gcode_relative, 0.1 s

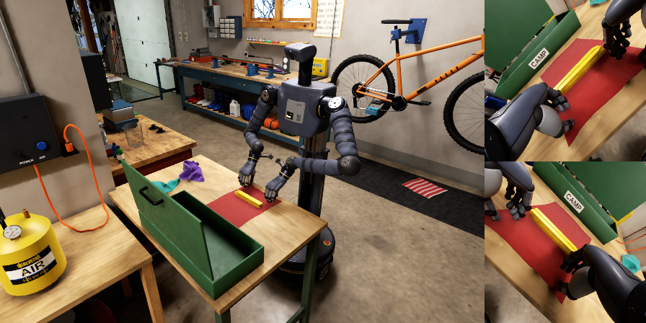R 391 -90 24, 7 1 -100, 97 23 7, 24, tips 15 28 124, 21 66 126, 4 67 125, -13 66 122, -27 69 110. L 397 93 22, 6 -1 -100, -97 22 -6, 22, tips 15 -28 124, 21 -65 125, 4 -65 125, -12 -65 121, -28 -68 109. Base. Camera 1371 953 926, -59 -66 -46, -74 68 -2

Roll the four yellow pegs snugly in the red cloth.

T1 G91 G1 X-0.4 Y-0.1 Z-0.7 A0.0 B0.0 C0.0 S39.6
T2 G91 G1 X0.0 Y0.0 Z0.0 A0.0 B0.0 C0.0 S39.3
T2 M100 (ring) 0.0 -1.5 0.0
